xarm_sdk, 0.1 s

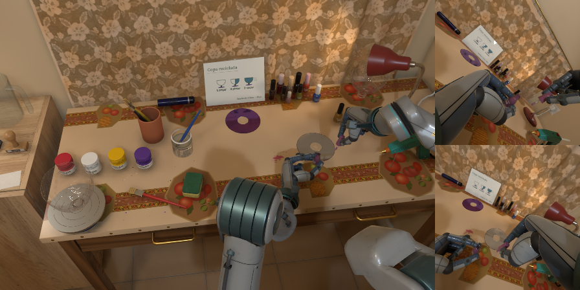R 531 -109 940, 3 19 -98, 100 -4 2, 0, tips 15 38 122, 16 61 122, 7 32 71, -8 28 65, -17 31 57. L 523 -50 863, 42 -91 -2, -91 -42 2, 11, tips 15 -33 121, 24 -58 122, 5 -60 123, -8 -29 64, -17 -31 56. Camera -84 227 1654, 65 -1 -76, -4 -100 -2
right.set_servo_cartesian([531.2, -108.6, 940.1, 178.6, -10.9, 88.2])
right.set_gripper_position(0)
right.move_thumb(15.0, 37.8, 121.7)
right.move_index(15.9, 60.8, 122.0)
right.move_middle(6.7, 32.2, 70.6)
right.move_ring(-7.7, 28.1, 64.8)
right.move_little(-16.8, 31.0, 56.7)
left.set_servo_cartesian([522.6, -50.4, 863.0, 125.1, -88.3, -10.1])
left.set_gripper_position(102)
left.move_thumb(14.6, -32.6, 121.4)
left.move_index(23.6, -57.6, 121.8)
left.move_middle(5.4, -60.1, 122.5)
left.move_ring(-8.1, -28.9, 64.2)
left.move_little(-16.9, -31.2, 56.4)

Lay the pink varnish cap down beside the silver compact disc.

right.set_servo_cartesian([533.5, -127.5, 936.1, 179.1, -14.7, 80.6])
right.move_thumb(16.6, 49.4, 116.7)
right.move_index(17.2, 49.6, 119.1)
right.move_middle(6.7, 31.9, 71.1)
right.move_ring(-7.9, 28.3, 64.0)
right.move_little(-16.2, 30.5, 57.7)
left.set_servo_cartesian([522.7, -50.4, 863.0, 124.6, -88.3, -9.7])
left.set_gripper_position(0)
left.move_thumb(17.4, -51.3, 114.4)
left.move_index(21.9, -48.7, 118.9)
left.move_middle(5.5, -51.6, 118.9)
left.move_ring(-8.6, -29.2, 62.5)
left.move_little(-16.2, -31.2, 57.3)
